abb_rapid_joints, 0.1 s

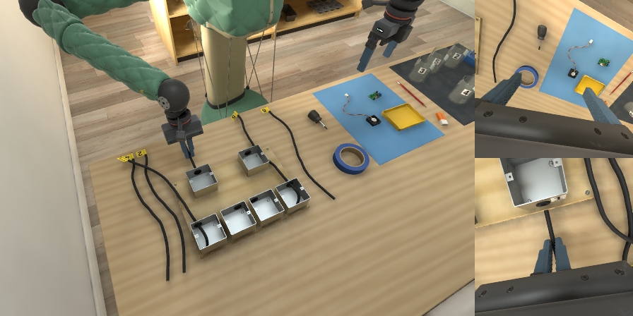R joints 73 95 -83 119 77 -69 -142, 581 -633 844, 24 -5 -97, -19 -98 0, 7. L joints 100 19 -85 92 -81 97 -106, 767 -87 1081, 0 0 -100, 0 100 0, 110. Torso joints 583. Camera 1070 -815 1539, -45 35 -82, 59 81 2
T_ROB_R: MoveAbsJ [73.1,95.2,-83.5,118.8,77.2,-68.7,-142.5], vmax, fine, tool0;
T_ROB_R: g_MoveTo 7.4;
T_ROB_L: MoveAbsJ [99.8,19.0,-85.3,91.9,-80.7,97.3,-106.1], vmax, fine, tool0;
T_ROB_L: g_MoveTo 110.0;
Set_torso [582.8];

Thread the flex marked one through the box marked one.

T_ROB_R: MoveAbsJ [73.1,95.1,-83.4,118.9,77.2,-68.8,-142.3], vmax, fine, tool0;
T_ROB_R: g_MoveTo 0.1;
